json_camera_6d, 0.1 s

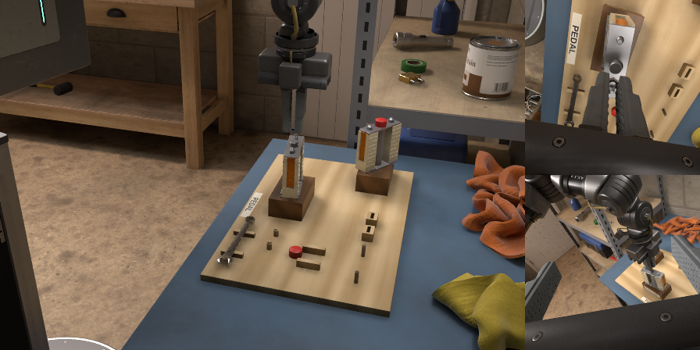R -195 -312 730, 76 -7 64, 58 50 -64, 110. L 51 -84 1007, -1 89 46, 97 13 -22, 9. Base. Camera 558, 1 -89 -46
{"right": {"position": [-0.195, -0.312, 0.730], "rotation": [0.281, -0.863, -0.420, 0.583, 0.501, -0.640], "gripper": 0.110}, "left": {"position": [0.051, -0.084, 1.007], "rotation": [0.258, -0.441, 0.860, 0.966, 0.129, -0.223], "gripper": 0.009}, "base": [0.000, 0.000, 0.000]}

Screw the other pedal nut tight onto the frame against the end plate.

{"right": {"position": [-0.195, -0.311, 0.730], "rotation": [0.281, -0.863, -0.420, 0.583, 0.501, -0.640], "gripper": 0.110}, "left": {"position": [0.054, -0.090, 1.020], "rotation": [-0.242, -0.448, 0.861, 0.970, -0.102, 0.220], "gripper": 0.000}, "base": [0.000, 0.000, 0.000]}
